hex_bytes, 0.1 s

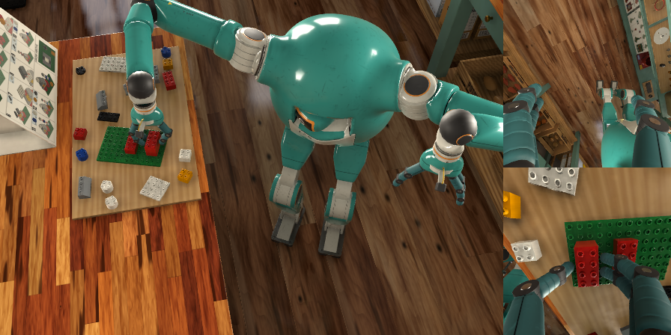R -310 1302 982, -4 100 0, -99 -4 13, 37, tips 0 -28 145, 12 27 146, -12 26 146. L 401 1125 696, 0 100 -1, -96 0 29, 126, tips 0 75 145, 12 -74 147, -12 -74 147. Base. Camera 2158, -1 83 56, 100 1 0

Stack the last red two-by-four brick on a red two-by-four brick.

8008017E6800800800B28800800800800800800800800800800800800800800800000800800800800800800800800800800800800
